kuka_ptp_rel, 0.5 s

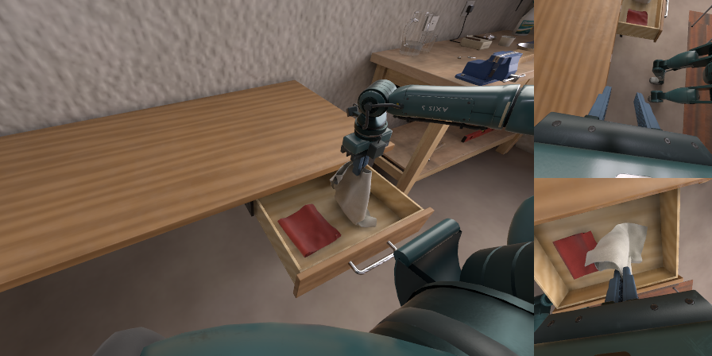R joints 114 80 -127 98 -94 78 21, 404 -490 885, 1 -11 -99, -4 -99 11, 3. L joints 101 62 -85 96 -57 82 -58, 464 223 1086, 3 -56 -83, -99 7 -9, 41. Torso joints 370. Base. Head -29 43. Camera 102 -40 1303, 64 -35 -68, -48 -88 0

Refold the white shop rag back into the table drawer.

R: PTP_REL {A1 -2.99, A2 -1.36, A3 -0.56, A4 2.11, A5 -0.22, A6 -3.61, A7 3.74}
R: GRIP(4.0)
